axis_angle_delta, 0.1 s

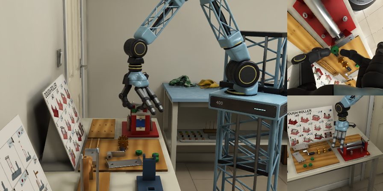R 555 -292 992, 0 0 -100, -2 100 0, 27, tips 0 -26 158, 30 124 157, 0 24 161, -30 125 157. Base. Camera 1805 712 1404, -78 -59 -21, -61 79 2

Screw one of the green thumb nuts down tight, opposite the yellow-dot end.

position: 0.0 0.0 0.0; rotation: 0.00 0.00 1.00 23.5; gripper: 2.7; thumb: 0.0 0.0 0.0; index: 0.0 -0.1 0.0; middle: 0.0 0.0 0.0; ring: 0.0 0.0 0.0
base: 0.0 0.0 0.0
